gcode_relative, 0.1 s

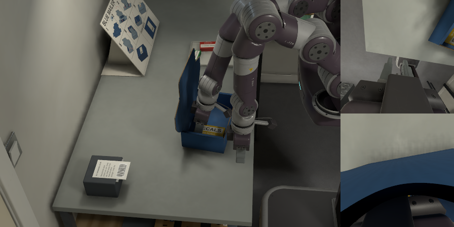R 484 38 33, 19 -3 -98, -14 -99 1, 54. L 328 256 141, 1 0 -100, 0 -100 0, 28. Base. Camera 321 1311 1321, 15 -71 -68, -99 -14 -7

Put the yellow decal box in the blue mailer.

T1 G91 G1 X0.2 Y-0.2 Z-3.0 A-0.1 B-0.1 C0.0 S50.5
